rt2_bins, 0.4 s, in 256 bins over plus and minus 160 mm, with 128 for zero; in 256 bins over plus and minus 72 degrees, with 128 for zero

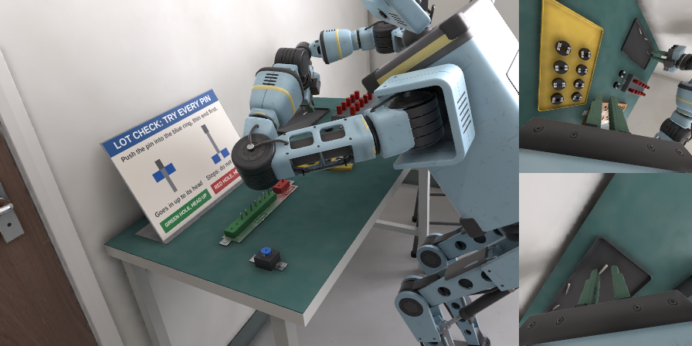R 671 -339 36, 5 0 -100, -62 -78 -3, 22. L 442 34 176, 16 -61 -77, 20 -75 63, 12. Base. Camera -161 1093 575, 56 -71 -44, -82 -55 -16

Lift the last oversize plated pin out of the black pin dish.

0 131 122 131 129 131 60 226 128 128 128 128 128 128 226 128 128 128
